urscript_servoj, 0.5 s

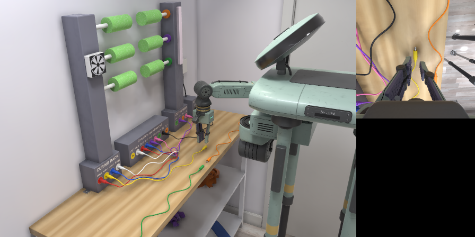R joints 93 103 -65 134 116 -98 141, 508 -118 62, 0 -2 -100, -100 8 0, 19. Torso joints 580. Base. Camera -66 1091 753, 46 -79 -40, -87 -49 -3
servoj([1.6225, 1.8014, -1.1397, 2.3470, 2.0302, -1.7157, 2.4536])
rq_move(214)
set_torso([0.580])
set_base([0.000, 0.000, 0.0000])

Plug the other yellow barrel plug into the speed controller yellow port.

servoj([1.6242, 1.7546, -1.2356, 2.3922, 1.9322, -1.6721, 2.4625])
set_base([0.000, 0.000, -0.0002])
